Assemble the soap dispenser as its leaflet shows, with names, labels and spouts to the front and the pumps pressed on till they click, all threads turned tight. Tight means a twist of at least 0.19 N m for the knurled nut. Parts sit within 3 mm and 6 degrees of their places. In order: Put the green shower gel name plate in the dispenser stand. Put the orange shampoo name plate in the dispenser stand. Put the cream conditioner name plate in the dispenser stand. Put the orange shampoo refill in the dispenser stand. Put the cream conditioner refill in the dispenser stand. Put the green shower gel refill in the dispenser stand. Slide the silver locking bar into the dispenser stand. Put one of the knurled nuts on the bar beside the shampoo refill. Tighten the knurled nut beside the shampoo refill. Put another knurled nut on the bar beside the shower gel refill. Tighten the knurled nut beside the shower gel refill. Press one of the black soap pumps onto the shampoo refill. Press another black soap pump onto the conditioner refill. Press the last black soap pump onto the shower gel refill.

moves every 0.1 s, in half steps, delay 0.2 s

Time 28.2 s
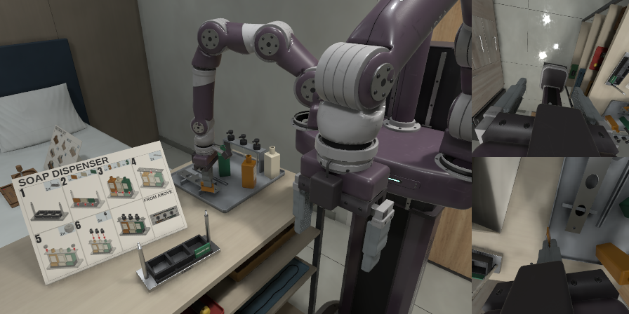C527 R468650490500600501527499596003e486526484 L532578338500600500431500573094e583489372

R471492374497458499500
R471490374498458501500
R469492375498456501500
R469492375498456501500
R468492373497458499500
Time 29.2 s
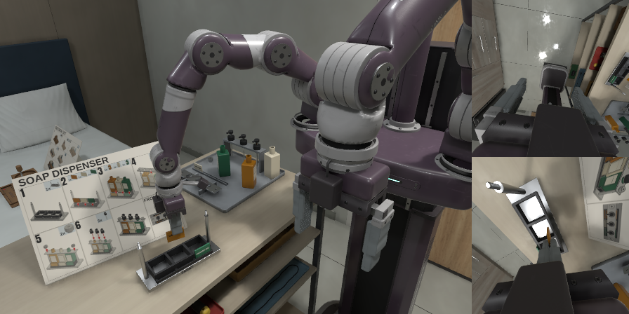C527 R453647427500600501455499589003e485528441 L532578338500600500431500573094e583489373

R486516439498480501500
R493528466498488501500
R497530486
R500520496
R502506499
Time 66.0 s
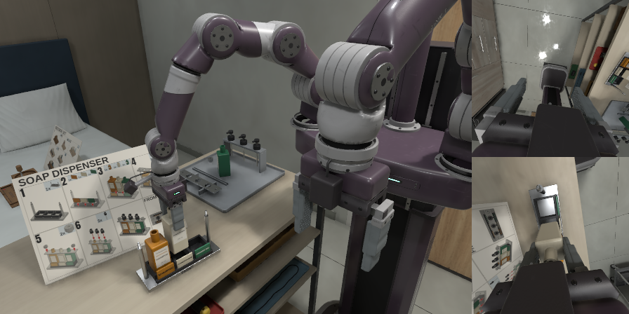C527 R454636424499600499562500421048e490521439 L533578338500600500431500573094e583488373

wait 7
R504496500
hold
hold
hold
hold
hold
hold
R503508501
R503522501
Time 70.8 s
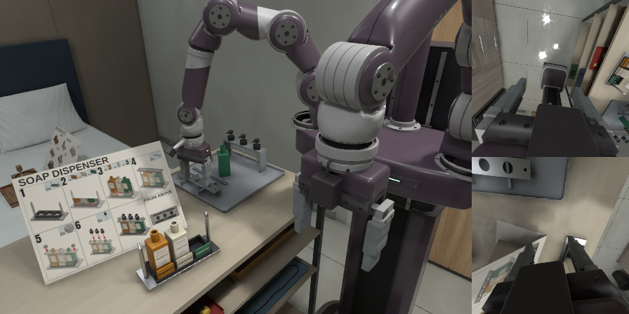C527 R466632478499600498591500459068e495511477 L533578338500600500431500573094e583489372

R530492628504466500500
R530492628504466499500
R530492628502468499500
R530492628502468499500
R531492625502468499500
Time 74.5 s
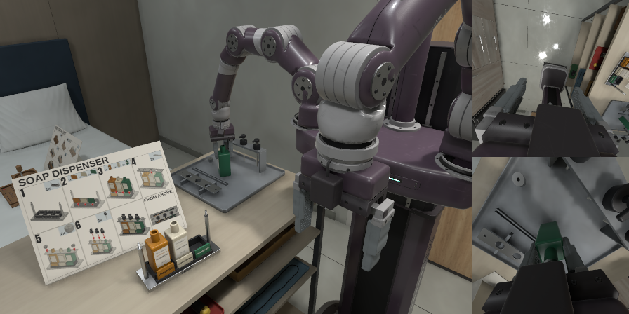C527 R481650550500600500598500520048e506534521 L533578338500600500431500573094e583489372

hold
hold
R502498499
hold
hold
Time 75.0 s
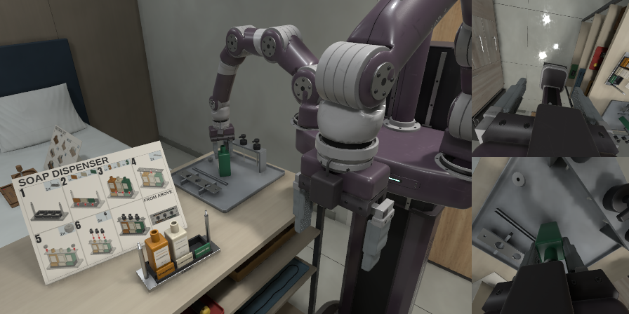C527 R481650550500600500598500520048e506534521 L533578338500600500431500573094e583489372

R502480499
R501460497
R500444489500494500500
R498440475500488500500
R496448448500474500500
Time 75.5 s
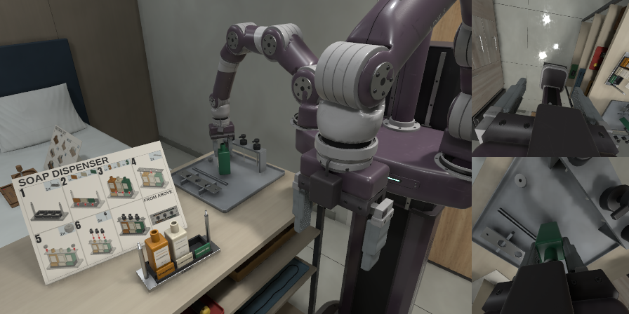C527 R481645549499600500598501521048e507528519 L532578338500600500431500573094e583489372

R492460421500460500500
R489466397499448498500
R485464383497442499500
R485464377497440499500
R486464374497438499500
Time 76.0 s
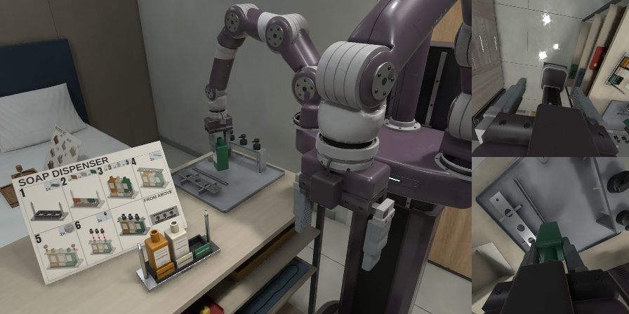C527 R479633530500600501586500552048e505515505 L533578338500600500431500573094e583489372

R487464376498436501500
R487464376498436501500
R487466376497438499500
R485466377497438499500
R485464377498438501500
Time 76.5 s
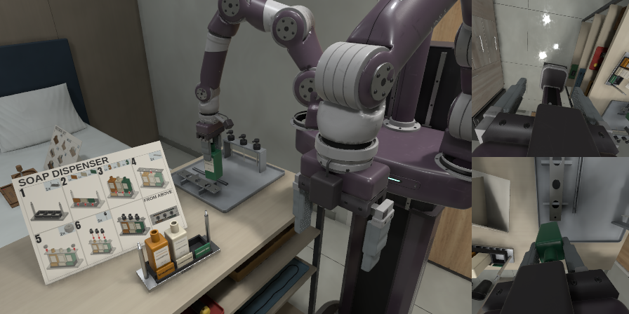C527 R474625501499600501549500587048e503506488 L533578338500600500431500573094e583489372

R487464376498438501500
R487464376497438499500
R485466377497438499500
R485472377498436501500
R484482379498438501500
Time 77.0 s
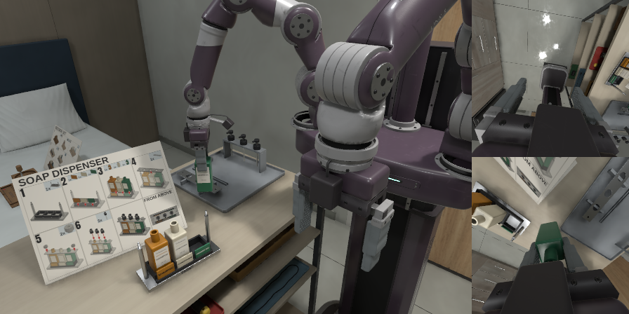C527 R470616465500600501490499599048e505498463 L533578338500600500431500573094e583489372

R486498389497444499500
R489516408497452499500
R491538435498466501500
R495558461498480501500
R501572482498490501500
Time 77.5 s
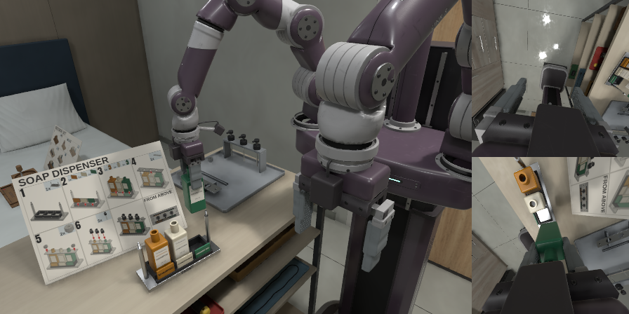C527 R466616437500600500443500582048e502503448 L533578338500600500431500573094e583489373

R502576495
R503562501
R503544501
R503520501
hold
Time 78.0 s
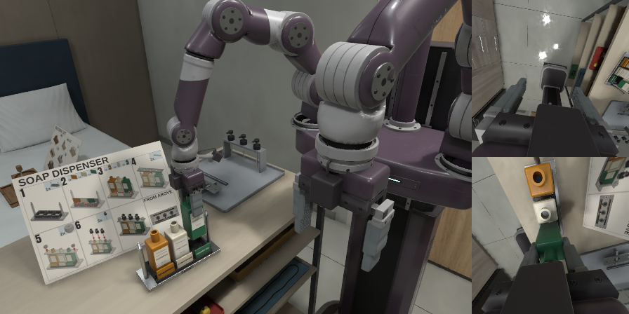C527 R465634433500600500438500578048e494515444 L532578338500600500431500573094e583489373

hold
hold
R502498499
hold
hold
hold
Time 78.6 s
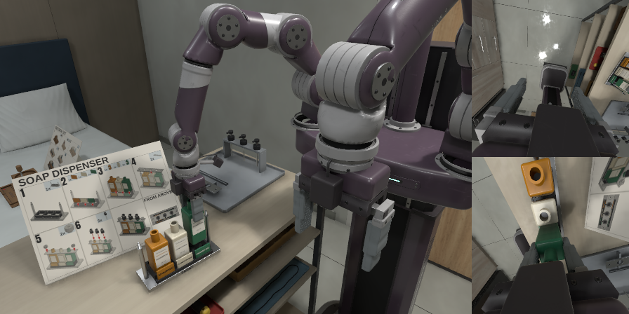C527 R465636433500600500438500579048e494516444 L533578338500600500431500573094e583489373

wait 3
R503510501
R501522502
R501524502
R503518501
R504518500
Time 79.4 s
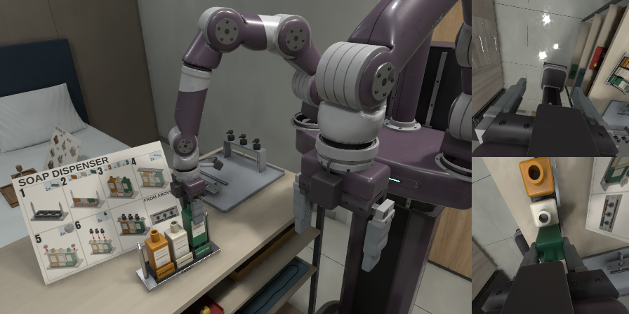C527 R465639433500600500438500579048e492519443 L533578338500600500431500573094e583489373

R503518501
R503520501
R502518499
R502510499
hold
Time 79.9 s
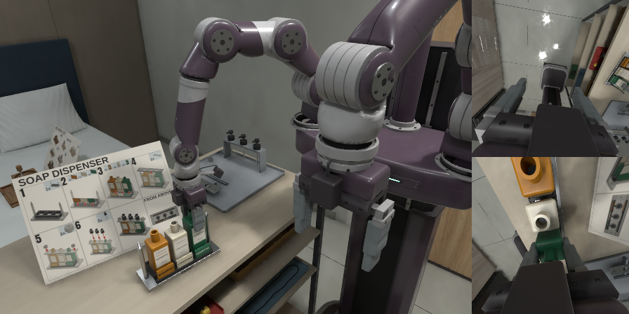C527 R465645433500600500438500579048e490524443 L533578338500600500431500573094e583489373

R504496500
R504496500
hold
R502502499
R502506499500500500514
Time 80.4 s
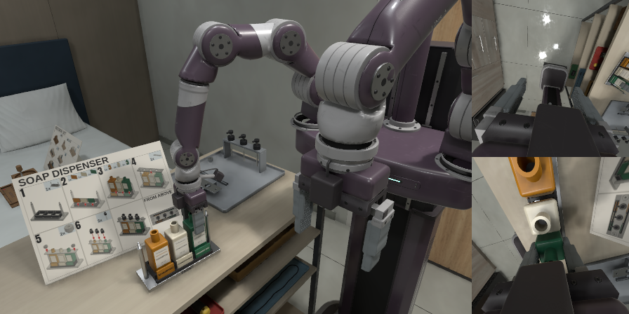C527 R465646433500600500438500579048e490525443 L533578338500600500431500573094e583489373

R503504501
hold
hold
hold
hold
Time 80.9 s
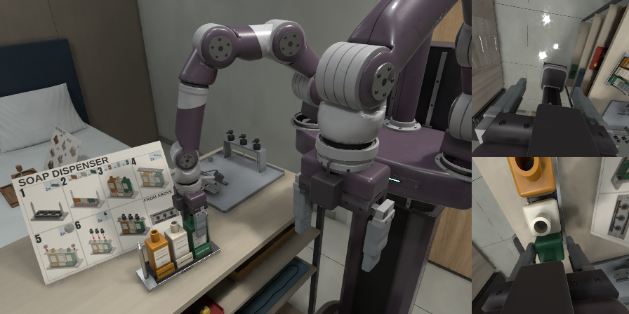C527 R465648433500600500438500579062e489526442 L533578338500600500431500573094e583489372

R502474499
R501450502500500500497
R502436510500504500500
R501434523500510500500
R497446551500522500500
R495464578500534500500
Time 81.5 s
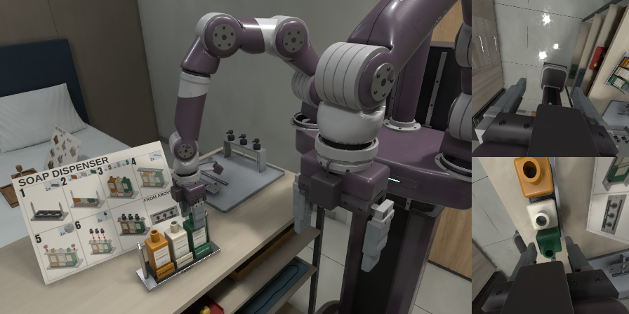C527 R465639434500600499439500579059e492519444 L533578338500600500431500573094e583489373

R494486604500546500500
R492502620502552499500
R491516627502554499500
R491526627502554499500
R492530626502554499500
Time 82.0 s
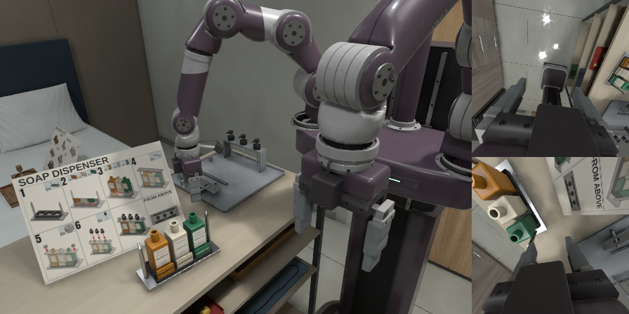C527 R463632459499600499472501596059e493513464 L533578338500600500431500573094e583489372

R492530624502554499500
R492532624503554501500
R491532627503554501500
R491530627503554501500
R492530624503552501500
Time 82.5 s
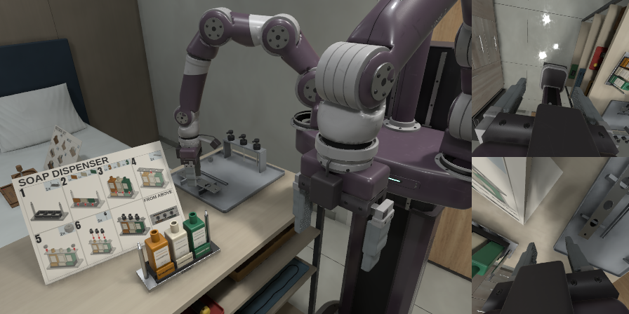C527 R459641492500600499521501598059e490522486 L533578338500600500431500573094e583489372

R491530618503550501500
R492530609503546501500
R495532588503538501500
R498538564503528501500
R499538535503516501500
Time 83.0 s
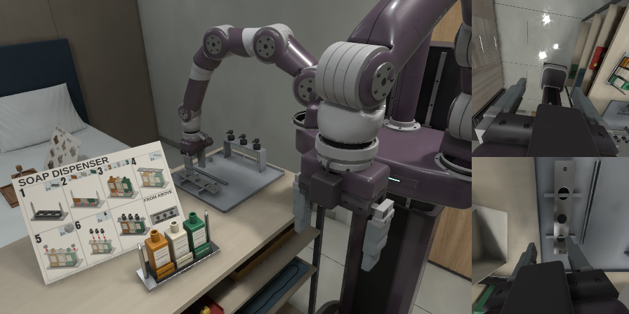C527 R456649523499600499561501579059e491536504 L533578338500600500431500573094e583489372

R502534514
R501520504
hold
hold
hold
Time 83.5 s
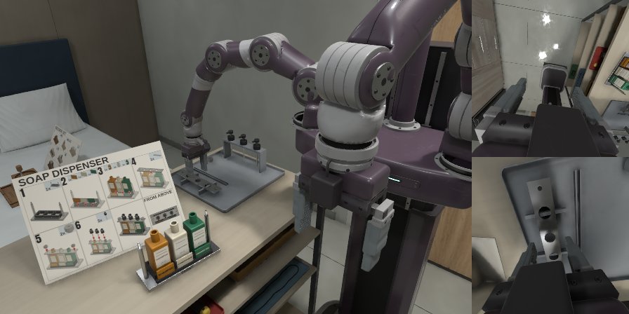C527 R456657529499600500568501573059e490543507 L532578338500600500431500573094e583489372

hold
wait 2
R502514499500502500500
R502530499
R504536499
R502530499
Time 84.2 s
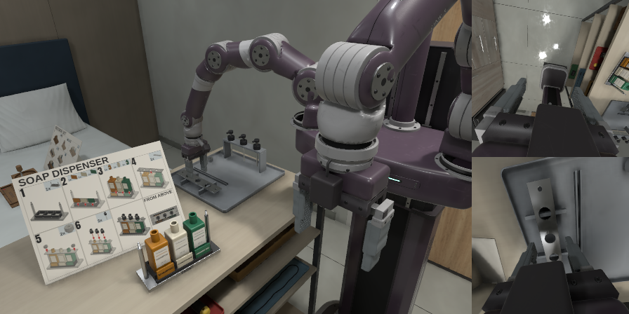C527 R456658529499600500569501573059e490544507 L533578338500600500431500573094e583489372

R502522499
R502514499
hold
hold
R503498501500500500460
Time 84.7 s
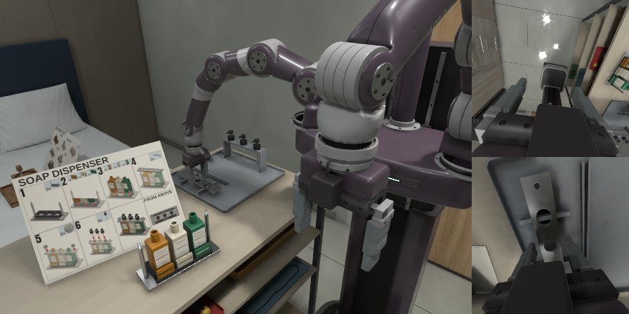C527 R456666529499600500569500572059e489551507 L533578338500600500431500573094e583489372

R503498501500500500460
R502498499500500500460
R502498499500500500490
R502498499500500500490
R502498499500500500490
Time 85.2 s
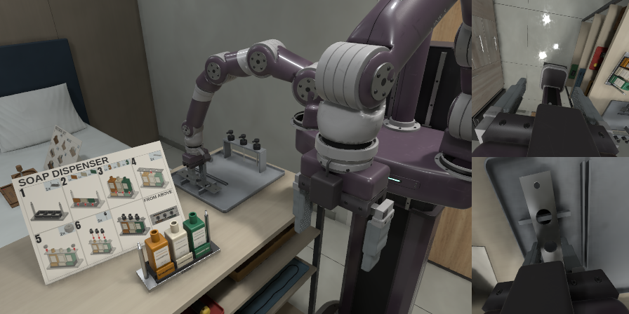C527 R456666529499600500569500572042e489552507 L533578338500600500431500573094e583489372

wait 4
R503478501
R503452497
R501420487500494500500
R501400470500488500500
R500386452500482500500
